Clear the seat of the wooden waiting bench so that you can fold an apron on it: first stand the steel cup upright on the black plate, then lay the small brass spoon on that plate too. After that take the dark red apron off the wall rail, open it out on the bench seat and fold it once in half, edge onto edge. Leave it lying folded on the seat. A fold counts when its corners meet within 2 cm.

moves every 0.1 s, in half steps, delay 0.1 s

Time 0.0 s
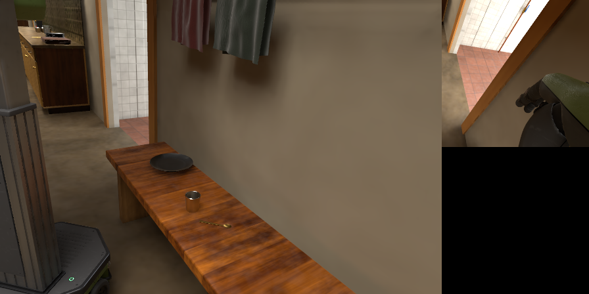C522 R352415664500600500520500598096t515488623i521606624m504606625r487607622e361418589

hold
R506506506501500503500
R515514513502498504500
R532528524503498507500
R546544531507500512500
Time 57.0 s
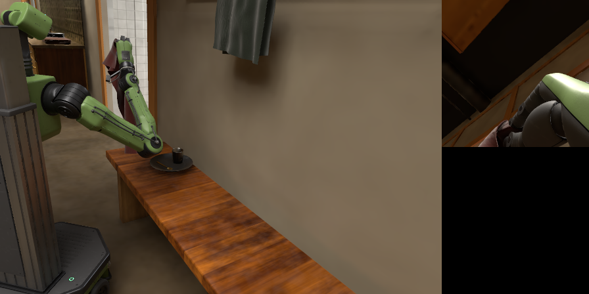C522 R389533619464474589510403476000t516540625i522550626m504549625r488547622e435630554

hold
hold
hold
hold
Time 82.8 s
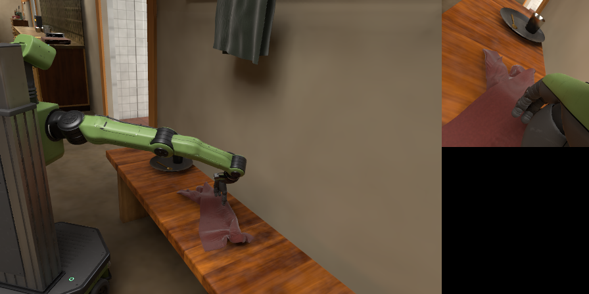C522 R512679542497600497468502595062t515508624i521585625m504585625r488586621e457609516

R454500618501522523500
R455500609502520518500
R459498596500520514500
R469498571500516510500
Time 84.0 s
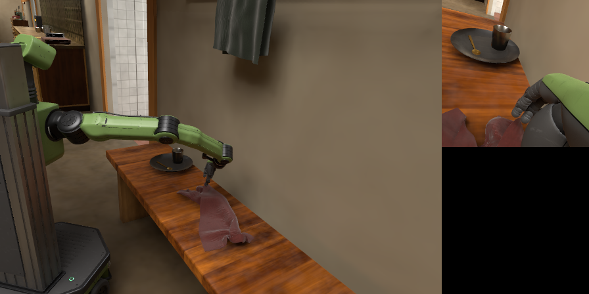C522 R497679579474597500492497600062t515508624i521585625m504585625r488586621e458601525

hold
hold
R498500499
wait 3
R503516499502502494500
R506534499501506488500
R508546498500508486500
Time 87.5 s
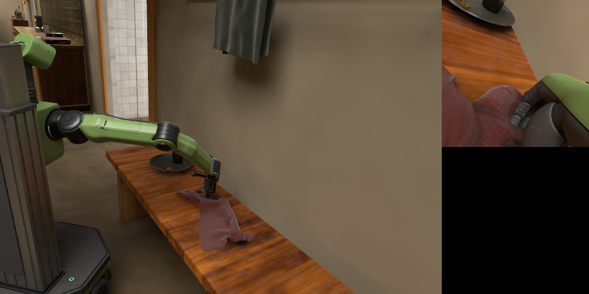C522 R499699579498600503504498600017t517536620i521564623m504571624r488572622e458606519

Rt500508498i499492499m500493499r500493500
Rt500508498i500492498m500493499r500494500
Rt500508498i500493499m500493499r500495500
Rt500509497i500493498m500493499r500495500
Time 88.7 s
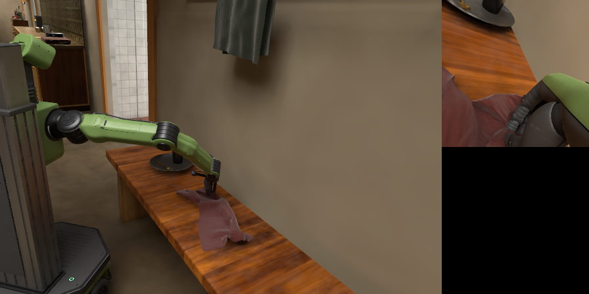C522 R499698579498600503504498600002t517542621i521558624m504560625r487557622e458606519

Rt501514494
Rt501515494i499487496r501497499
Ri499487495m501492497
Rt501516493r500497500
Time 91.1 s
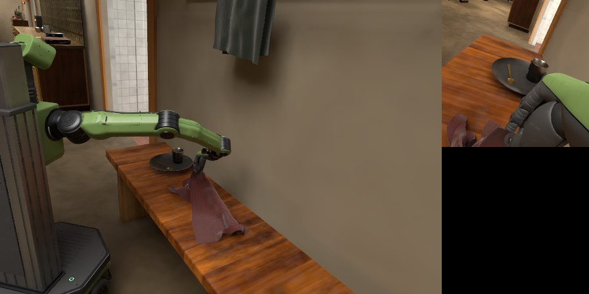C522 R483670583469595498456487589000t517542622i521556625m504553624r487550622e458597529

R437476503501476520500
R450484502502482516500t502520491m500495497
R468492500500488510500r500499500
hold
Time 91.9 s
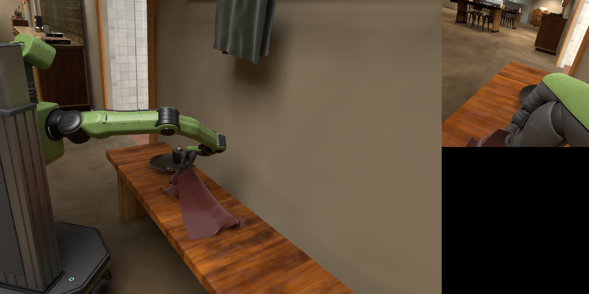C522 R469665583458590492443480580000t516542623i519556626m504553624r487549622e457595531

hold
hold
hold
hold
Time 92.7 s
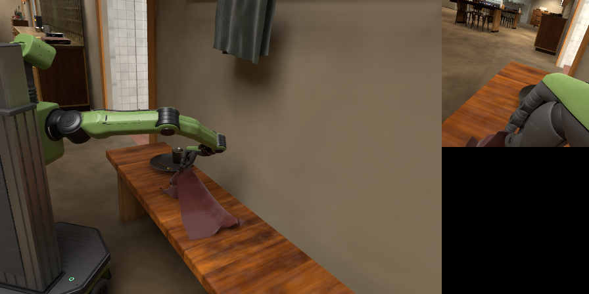C522 R470665583458590492443480580000t516542623i521555626m504552624r487549622e457595531

hold
Ri499483493r500499500
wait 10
R514488500504494493500
R530476499511488488500
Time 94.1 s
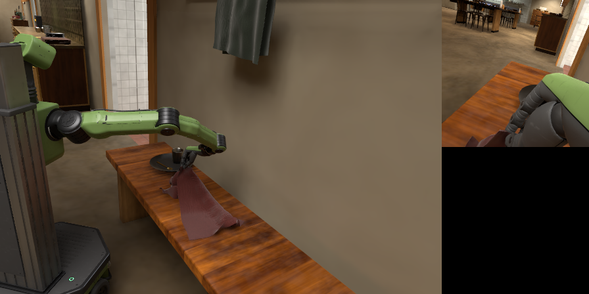C522 R470665583458591492442480579000t515543623i520556626m503552624r487548622e457595531

R543468498515484481500
R551462496518482476500
R555458497518482474500
R557460498516484472500
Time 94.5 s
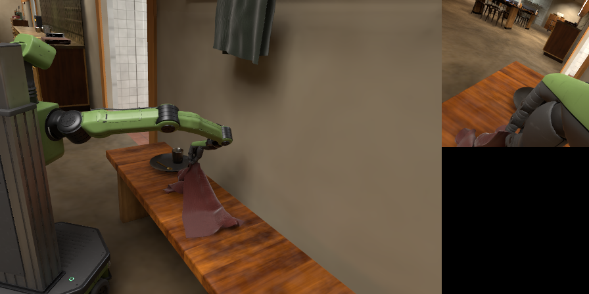C522 R482657583475597501429481568000t515543623i520556626m503552624r487548622e457592534

R557460498515488471500
R556462499512492472500
R556464499510494471500
R555464501509498472500
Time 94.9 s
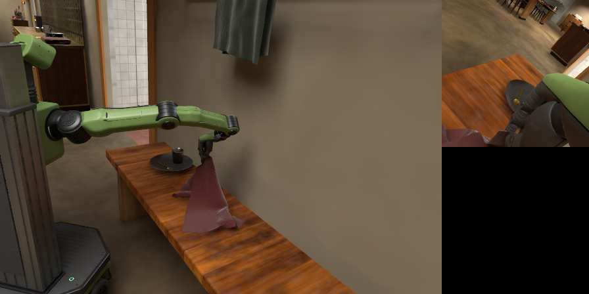C522 R494650583493599509422489561000t515543623i520556626m503552624r487548622e456591537

R545470501508500477500
R533480501505500482500
R519490501
hold
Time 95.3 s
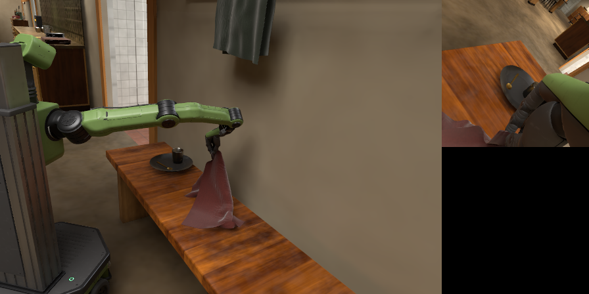C522 R503644583509599514420498560000t515543623i520556626m503552624r487548622e456590539

hold
R499500502500500500500
hold
hold
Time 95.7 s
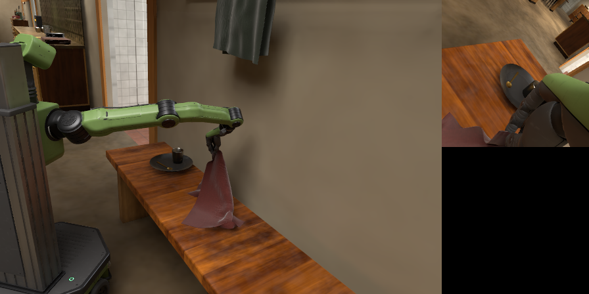C522 R504644584509599514420499560000t515543623i520556626m503552624r487548622e456590539

hold
hold
hold
hold
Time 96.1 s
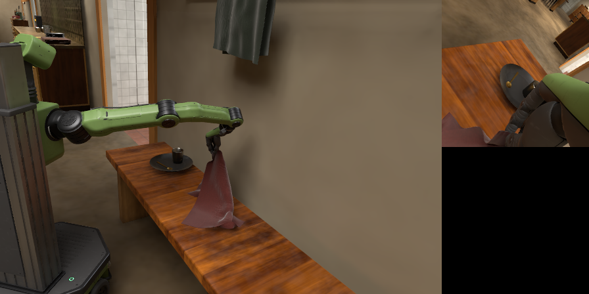C522 R504644584509599514420499560000t515543623i520556626m503552624r487548622e456590539

hold
hold
hold
hold
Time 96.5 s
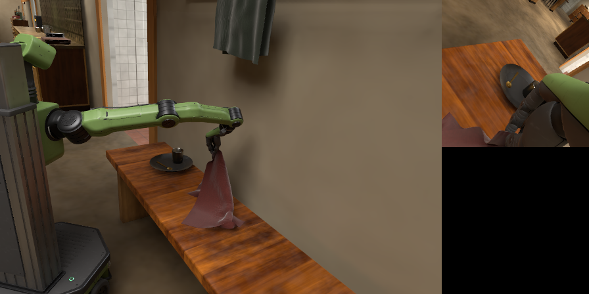C522 R504644584509599514420499560000t515543623i520556626m503552624r487548622e456590539

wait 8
R481500497499494509500
R460500492495490518500
R443500491494486527500
R432502490493484532500
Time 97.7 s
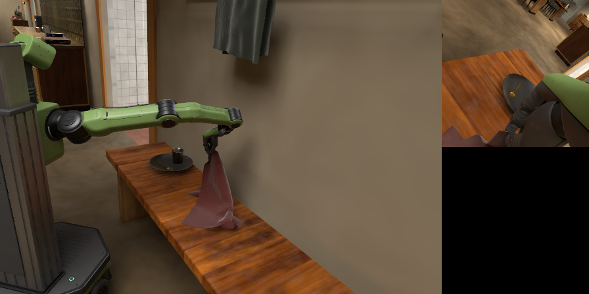C522 R498644582499599512418493556000t515543623i520556626m503552624r487548622e456590539

R429506491490482532500
R429508491491482530500t503521490
R428508492491482530500
R427510494491482530500
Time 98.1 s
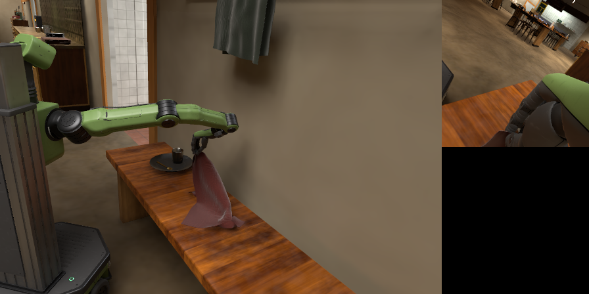C522 R479646580472596503414474545000t515543623i520556626m503552624r487548622e456589538

R426510496491482528500
R426512498492482526500
R425514500493484522500
R427516501494484520500
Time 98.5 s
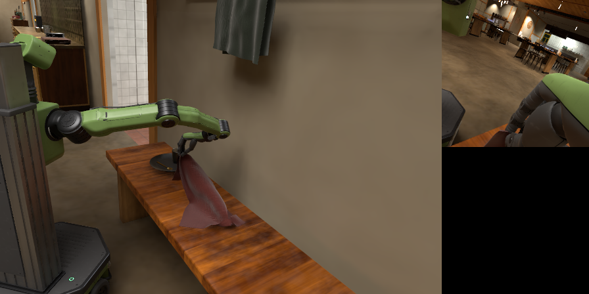C522 R465648579457590493415462536000t515543623i520556626m503552624r487548622e456589537

R427520501493486517500
R427522501493486514500
R427524501495488511500
R430526501496490509500
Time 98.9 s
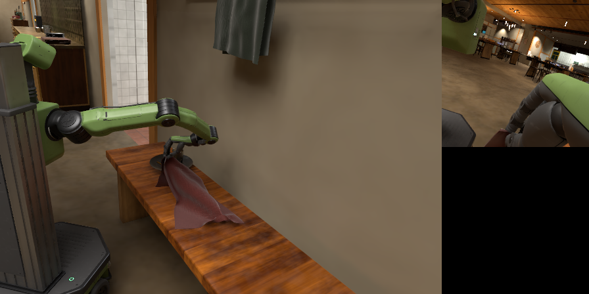C522 R448652579448583483416454529000t515543623i520556626m503552624r487548622e456588538

R431530499496492507500
R430534496497492505500
R434538494498494503500
R438544495498496499500
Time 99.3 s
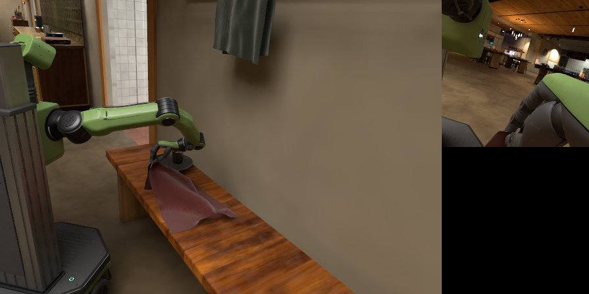C522 R433660578445580477417450525000t515543623i520556626m503552624r487548622e455588539

R442548492
R445548492501500496500
R456542494502502494500
R469530496502502494500
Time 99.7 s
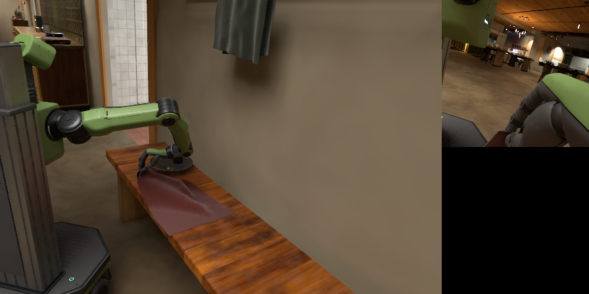C522 R420670576447581475415453524000t515543623i520556626m503552624r487548622e455589541

R485516497
R496504499
hold
hold
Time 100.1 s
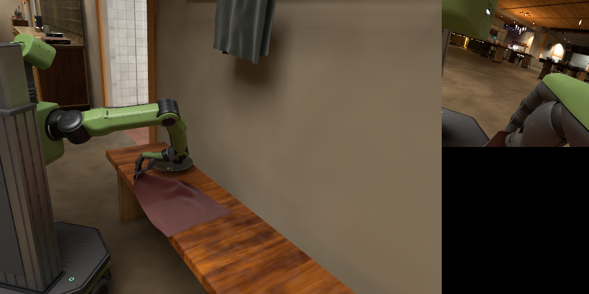C522 R417673576449583476415454525000t515543623i520556626m503552624r487548622e455590542

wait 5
R519504508502500494500
R535510516505502489500
R546516521508502484500
R553522521511502481500
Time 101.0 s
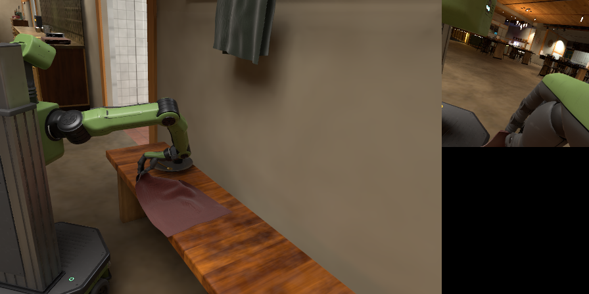C522 R422674578452585478413457525000t515543623i520556626m503552624r487548622e455589543

R554526520511504481500
R554530517511504481500
R550536515510504478500
R549542514510504475500
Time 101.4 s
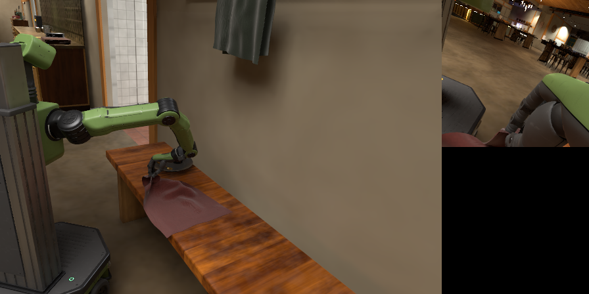C522 R434680582464592486408468524000t515543623i520556626m503552624r487548622e454590545

R547544513510506475500
R544544510510506475500
R539542510510504475500
R535538509508504477500
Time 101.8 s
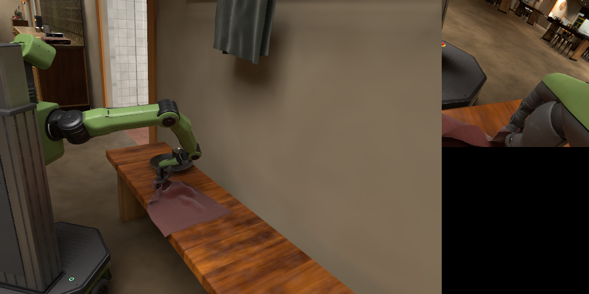C522 R444689585481598494405483526000t515543623i520556626m503552624r487548622e454592547

R527532506506504480500
R522526503504502483500m501494498
R513516502t502511495i500491496m501501499r499507501
R507512500501502496500t500492500i500506499m501513501r500514501
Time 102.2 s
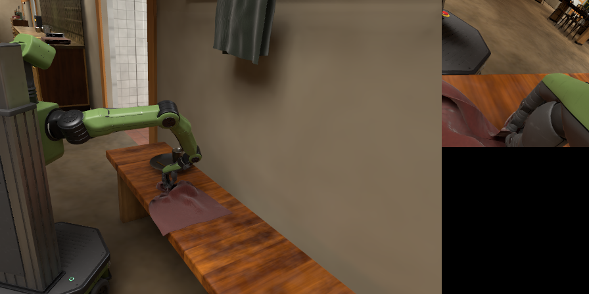C522 R451696587495600499404495527000t515542623i520556626m503552624r487548622e454593548

Rt500479501i500516500m501519501r499524501
Rt501478502i500518500m500519502r501519500
Rt501483501i500516500m500517501r501514499
Rt500490500i500511499m500512500r501513498
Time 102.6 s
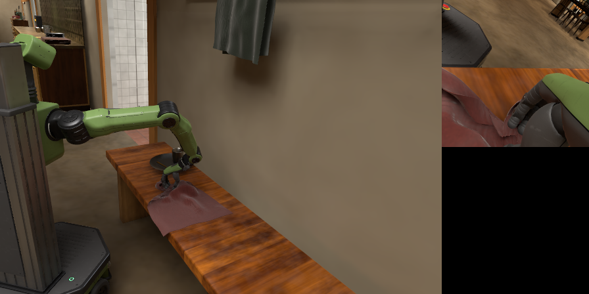C522 R452697587497600500404497528033t515524624i521572626m504571625r488569622e454593548

Rt500493500r500511499
Rr500505500
Rt500501500i500503500m500504500r500498501
Rt501512499i500495500m500498500r499495501
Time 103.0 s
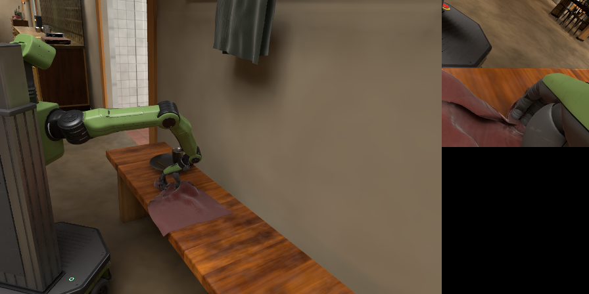C522 R452697587497600500404497528047t515518624i521580625m504579625r488580620e454593548

R498500499t501521496i500489500m500494500r499495501
Rt502526493i500484498m500492499
Rm500494499r500497500
Rt500505499i500493499m500496500r500495500
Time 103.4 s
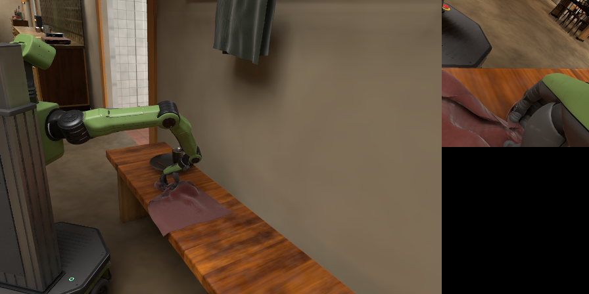C522 R452697587496600500404497528021t516537621i521572625m504574624r487575622e454593548

Rt499496502i500497500m500498501
Rt499494503i500498500m500499501r500496500
Rt499495502r500497500
Rt500496502i500500501r500497500
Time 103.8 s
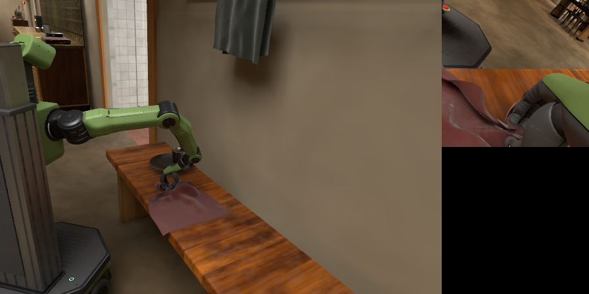C522 R452697587496600500404496528018t516537621i521570624m504571625r487570622e454593548

Rt500496501
Rt500497501i500501500
Ri500501500r500498500
hold
Rt500499500r500499500
Rt500499500
hold
R500492500496498502500t500499500i500501500
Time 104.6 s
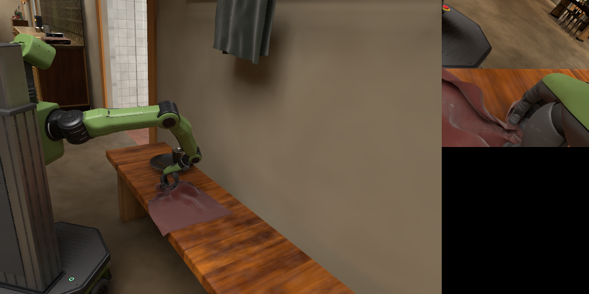C522 R452697587496600500404496528024t515531624i521570625m504571625r487566622e454593548

R502478501490498508500
R503458502484500513500
R502442504477500516500
R502432504474500516500t500489501i500503501m500504501r500509500
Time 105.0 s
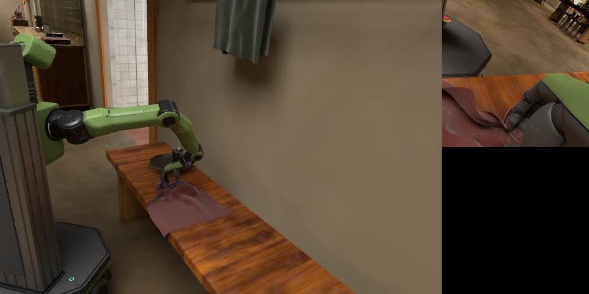C522 R452692587491599493404493527026t515530624i521571625m504571625r487566622e454592550

R502432504475502515500
R502442501481502511500i500502500m500503500
R502458501487502508500
R500476500492502504500
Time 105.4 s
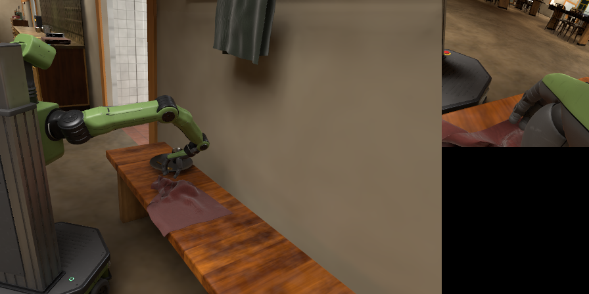C522 R453678587480595476405488530039t515520625i521574626m504574626r487575622e451589555

hold
hold
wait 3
R497500501
hold
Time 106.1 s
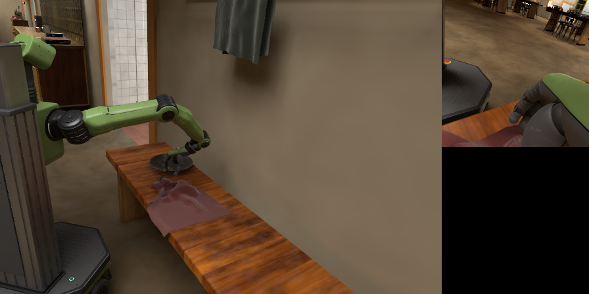C522 R452675587478594473406487531040t515520625i521574625m504574625r487575622e451589555

hold
R515502481498508503500t500504500i500498500m500499500r500498500
R533504462498518506500t500512500i500490500m500490500r500489500
R553508437499530509500t500513500i500488500m500488500r500488500
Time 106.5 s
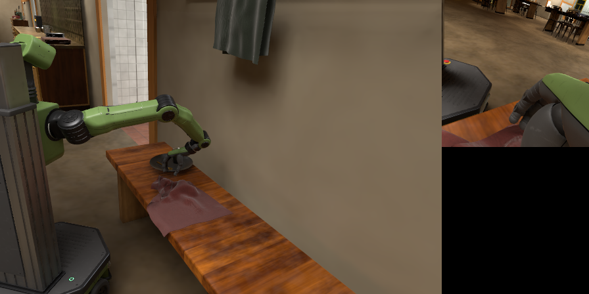C522 R453675585477593473407486533039t515520625i521574625m504574625r487575622e452589554

R563510417498538511500t500506500i500490500m500489500r500492500
R571512403496542509500t500504500m500495500r500495500
R572512397497544505500t500504499m500499500
R572514394498546503500t501512497i499495498m500498499
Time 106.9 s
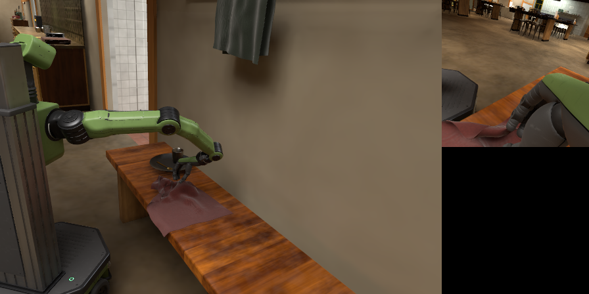C522 R468678566462591481423480561015t515532625i521561625m504561625r487562622e458600531

R570516393498546499500t500501500i500499500m500499500
R567522393499548494500
R561528396500548490500i500502501
R548546412500544486500
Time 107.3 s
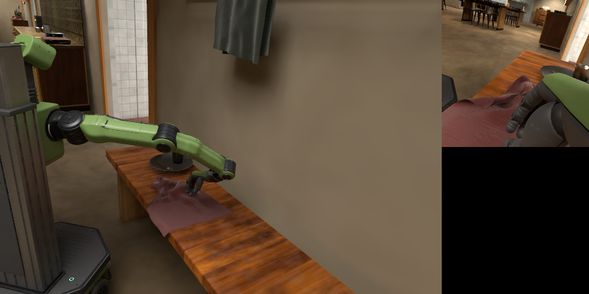C522 R482681546459591494446481582009t515536624i521560625m504561625r487561622e458609517

R536560433501536481500t500499500
R519560465502522482500
R503552492503510485500
R498540503501506488500
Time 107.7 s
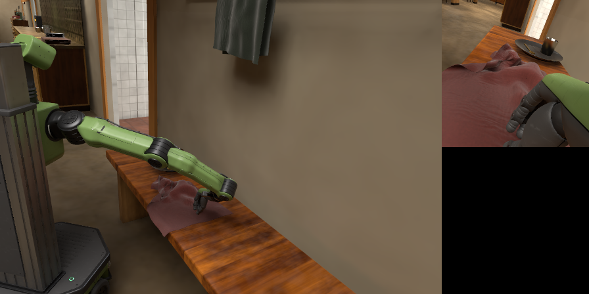C522 R490693532469595505468484593012t515534624i521560625m504561625r487561622e455617504

R499530502501504491500
R500516500
hold
hold
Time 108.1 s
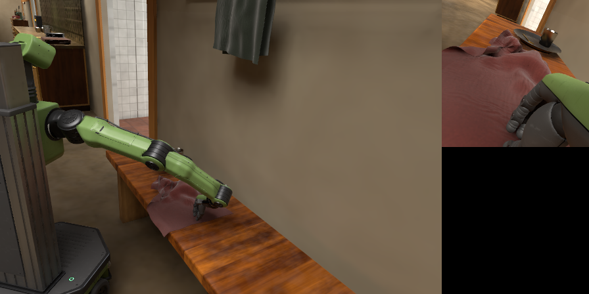C522 R490699532475597507469485594011t516534624i521560625m504561625r487561622e454618502

hold
R515502486497504493500t499498500
R531502472496506485500t498498501
R542502463495508479500
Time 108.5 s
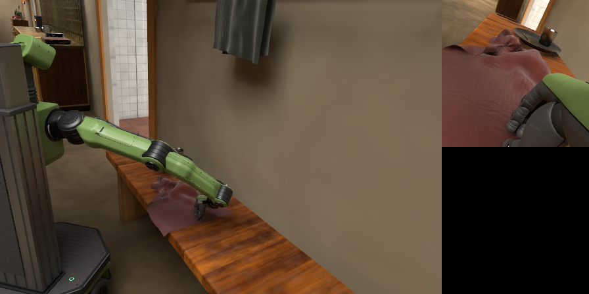C522 R492699530478597506470487595010t516536624i521560625m504561625r487561622e454618502

R545502458495508479500t498496501
R549502456494508477500
R551502457495506475500t497494501
R550502454494506474500
